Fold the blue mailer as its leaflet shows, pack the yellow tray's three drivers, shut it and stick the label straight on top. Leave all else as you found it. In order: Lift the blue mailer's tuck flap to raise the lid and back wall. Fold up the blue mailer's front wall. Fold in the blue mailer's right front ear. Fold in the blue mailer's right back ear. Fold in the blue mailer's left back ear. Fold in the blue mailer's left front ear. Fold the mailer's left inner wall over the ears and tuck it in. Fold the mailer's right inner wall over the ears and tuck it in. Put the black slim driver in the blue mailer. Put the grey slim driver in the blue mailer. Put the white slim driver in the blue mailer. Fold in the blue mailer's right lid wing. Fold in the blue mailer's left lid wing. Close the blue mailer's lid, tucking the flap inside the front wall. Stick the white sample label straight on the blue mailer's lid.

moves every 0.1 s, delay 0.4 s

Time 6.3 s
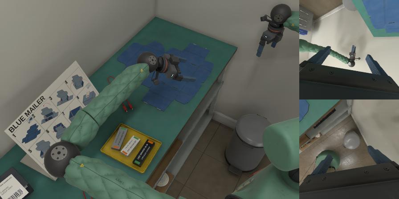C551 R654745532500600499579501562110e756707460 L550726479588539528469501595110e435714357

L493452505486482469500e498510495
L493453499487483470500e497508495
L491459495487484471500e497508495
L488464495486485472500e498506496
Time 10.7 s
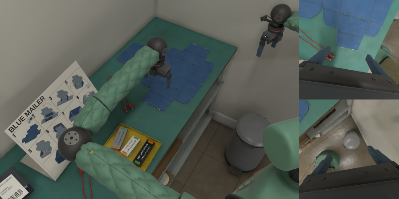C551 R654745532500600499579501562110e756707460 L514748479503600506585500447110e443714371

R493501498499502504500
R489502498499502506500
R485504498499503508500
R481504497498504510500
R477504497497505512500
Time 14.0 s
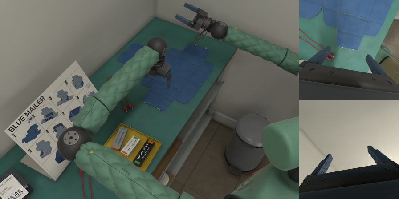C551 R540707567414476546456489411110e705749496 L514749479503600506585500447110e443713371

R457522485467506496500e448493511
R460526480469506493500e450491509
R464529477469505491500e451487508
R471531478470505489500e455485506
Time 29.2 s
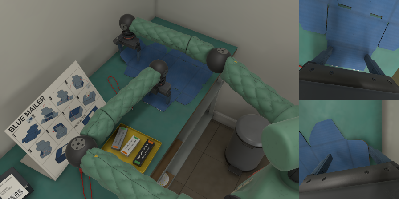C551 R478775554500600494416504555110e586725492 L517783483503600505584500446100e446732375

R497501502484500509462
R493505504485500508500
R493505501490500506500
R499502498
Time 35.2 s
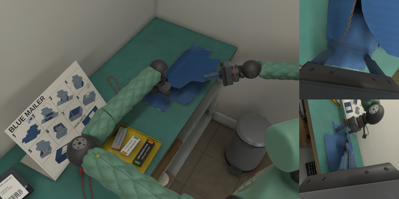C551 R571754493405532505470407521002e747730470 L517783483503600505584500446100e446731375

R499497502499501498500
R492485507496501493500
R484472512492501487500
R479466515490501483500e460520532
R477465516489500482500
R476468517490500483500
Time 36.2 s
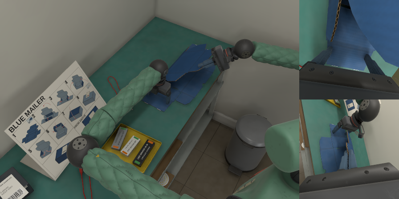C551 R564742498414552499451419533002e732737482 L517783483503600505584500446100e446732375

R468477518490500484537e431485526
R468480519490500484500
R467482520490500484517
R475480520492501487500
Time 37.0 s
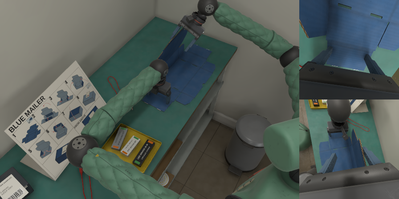C551 R537721516449583476421466552080e678733506 L517783483503600505584500446100e446731375

R537513474502500498485e538506493
R532528473503501495500e535508492
R527538476505501491492
R523545478506501488500
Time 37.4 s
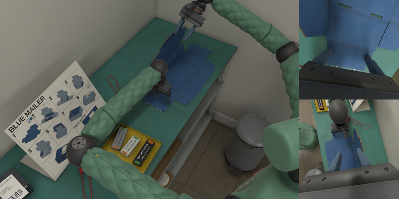C551 R542713518455585473419475554044e672728508 L517783483503600505584500446100e446731376

R522548479507502487492
R521547480507502486500
R521546480507502486493
R521547481507501486500e509507497
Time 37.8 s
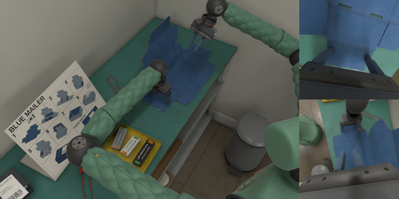C551 R556726508463591479418479553024e687729505 L517783483503600505584500446100e446731375

R522548481507501487492e508507497
R520545482507502488500e503508498
R516546485506502489500
R509549491504501492500
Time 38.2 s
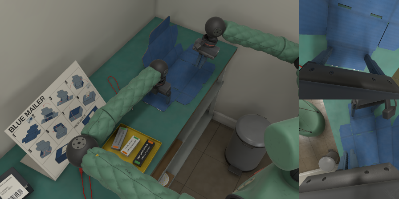C551 R565747499482598490416490554008e693733503 L517783483503600505584500446100e446731375

R502550497
R499530499
R500511499
hold
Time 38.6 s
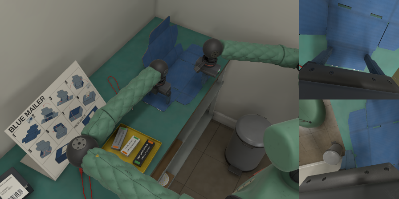C551 R573767493498600499417499555000e696736501 L517783483503600505584500446100e446731375

hold
hold
hold
hold
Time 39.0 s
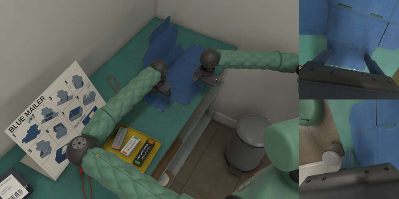C551 R573778493500600500417500555000e697741500 L517783483503600505584500446100e446731375

hold
hold
R499499499
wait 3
R498507500501499499500
R497515500
R497516500499499498500
R498511501498500497500
R497505501
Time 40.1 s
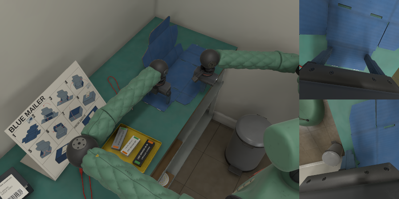C551 R573778493500600500417500555000e697741500 L517783483503600505584500446100e446731375

R496501501
R494501502
R494500503
R495496502501500502500
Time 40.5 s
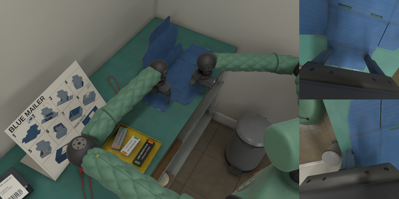C551 R572784493503600498416504554000e695744501 L517783483503600505584500446100e446731375

R495491502503500505500
R493485502506500509500
R492482503509500513500
R490481503510500515500e516494495
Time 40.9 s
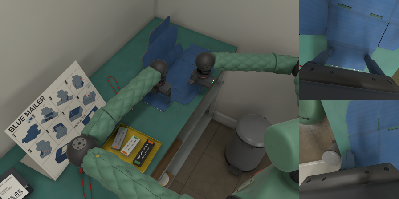C551 R571784494504600498416504554000e693744501 L517783483503600505584500446100e446731375

R488481505509500516500e516493495
R485482506509500515500e512497496
R483485507508499513500
R480487509505499509500
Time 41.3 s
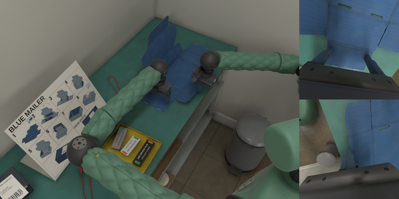C551 R569779495491599507417489554000e697742500 L516783484503600505585500447100e446731375

R477489511
R476489513500500500500
R476491514498500498500
R476496514497500496500
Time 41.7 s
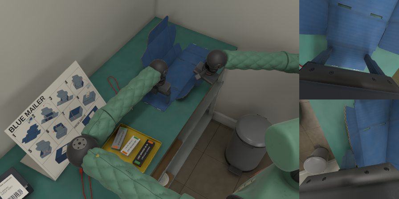C551 R566772497475595517420470552000e702740498 L516783484503600505585500448100e446731375

R476501515497500495500
R478507514497500494500
R480511512497501495500
R484513510498501497500
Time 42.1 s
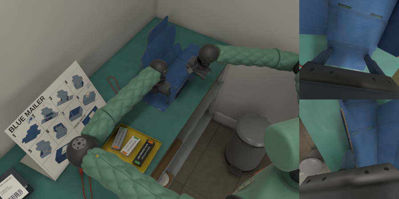C551 R555768503475595516420470552000e693740502 L516783484503600505585500448100e446731375

R488511507
R494507503
hold
R499501500
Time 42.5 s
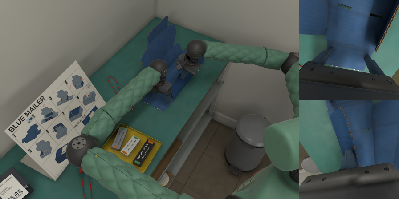C551 R546771509482598512418478553000e680742505 L516783484503600505585500448100e446731375

hold
hold
hold
hold
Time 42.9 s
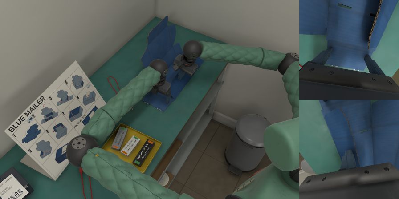C551 R544774511482598512418479553000e677743505 L516783484503600505585500448100e446731375

R499501500500499499500
R499501501500498500500
R499500501500498500500
R502498499
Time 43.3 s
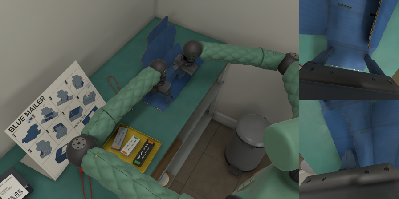C551 R544774511482598512418479553000e677743505 L516783484503600505585500448100e446731375

R515489491e512492499
R530481484
R542483489498500500500
R547492501495500499500
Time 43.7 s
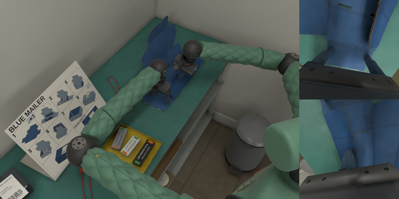C551 R544774511483598511417480552000e677743505 L516783484503600505585500448100e446731375

R546499515493500499500
R542503524492500499500
R533506532493500501500
R526508539495500503500
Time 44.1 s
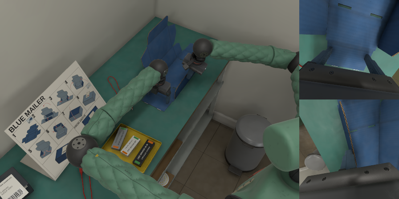C551 R557768507483598509417480552000e688739503 L516783484503600505585500448100e446731375

R522510543495500503500
R522509546495500504500e513501494
R521509545496500504500e509499496
R521509546496501504500
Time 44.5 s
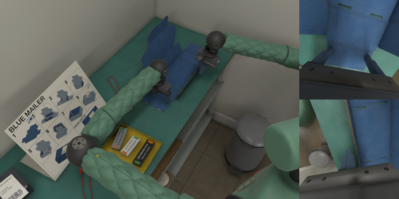C551 R573770519482598499417485554000e704738498 L516783484503600505585500448100e446731375

R518509542496500504500
R516508538497500503500
R505504525498501502500
R492501513
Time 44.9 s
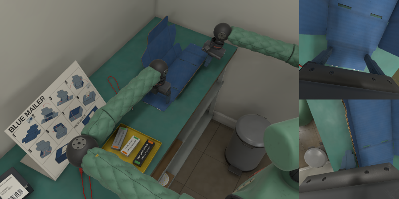C551 R583775538476597492418484555000e711738495 L516783484503600505585500448100e446731375

R476498507500502500500
R466497506500504499500
R462497500499505498500
R463498492498504497500e465503512
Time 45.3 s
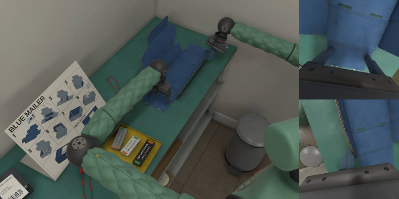C551 R587778552472595487419484556000e711739495 L516783484503600505585500448100e446731375

R468499484497504496500
R474501478496503495500
R482503472496503494500
R490504470496503494500
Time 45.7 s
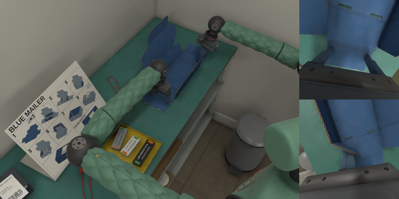C551 R574777554473595487422486561000e700742499 L516783484503600505585500448100e446731375

R500503468496503495500
R507501470497503496500
R507499481
R502499492499501500500
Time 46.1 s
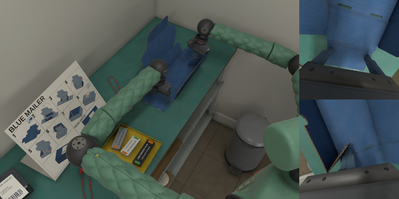C551 R564779544480597483424496565000e690742502 L516783484503600505585500448100e446731375

hold
R499499502
R495497517501502501500
R493495534502505502500e484498505
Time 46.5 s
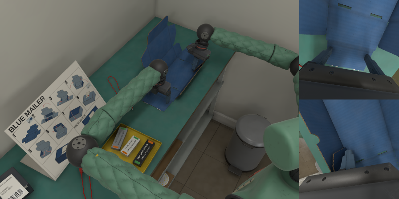C551 R566780534484597481426501567000e692743502 L516783484503600505585500448100e446731375

R498494540501507503500
R505493541500508503500
R505496544497511502500
R498498547495513500500
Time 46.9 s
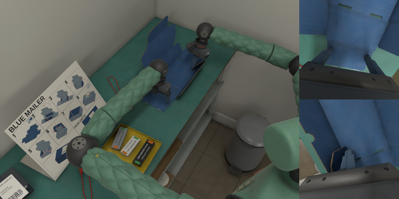C551 R565779539482597481428500569000e691743502 L516783484503600505585500448100e446731375

R489501546494513499500
R482501545494512499500e452499509
R475502542495510500500e443497510
R469502536496507500500e438497507
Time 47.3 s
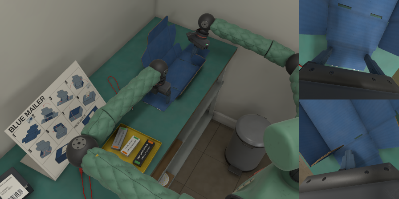C551 R566777558476595481438500579000e687742503 L516783484503600505585500448100e446731375

R461502530497504501500e432497504
R458502522497501502500e430496501
R468501503496500503500
R481501485495500504500
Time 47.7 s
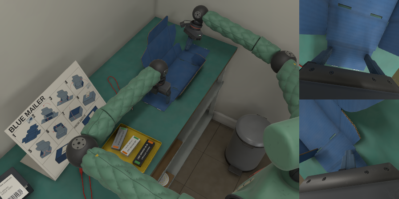C551 R558779577474593476451508587000e669741507 L516783484503600505585500448100e446731375

R502500477498500504500
R516497476502498504500
R525493474505497503500
R525493470507496502500e546505496
